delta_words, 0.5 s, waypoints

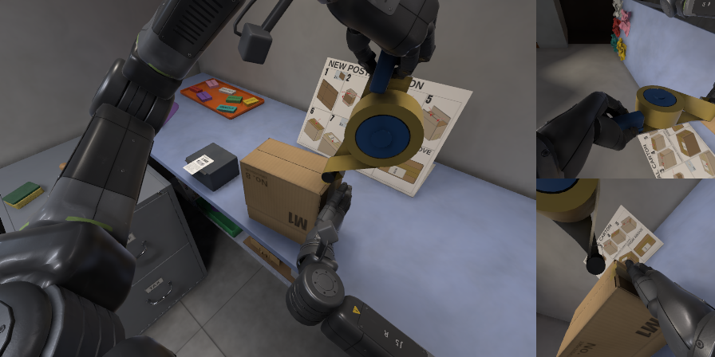R 68 413 387, -43 8 90, 90 16 41, 29, tips 56 104 74, 27 143 97, 4 153 102, -18 145 97, -41 125 83. L 153 128 361, 36 66 66, -82 -11 56, 14, tips 24 -34 124, 21 -64 126, 3 -61 126, -12 -52 120, -26 -55 108. Base. Head 35 40. Camera 1359, -2 68 73, 100 4 0

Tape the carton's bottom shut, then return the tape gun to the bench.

R right 1 near 1 tipright 1t500500500i500500500m500500501r500499501l500501499 L right 2 down 8 away 2 tipaway 1 cw 9 tipleft 2 close 14t495460478i499527488m502515492r501502498l498498500 B500500500 E499500
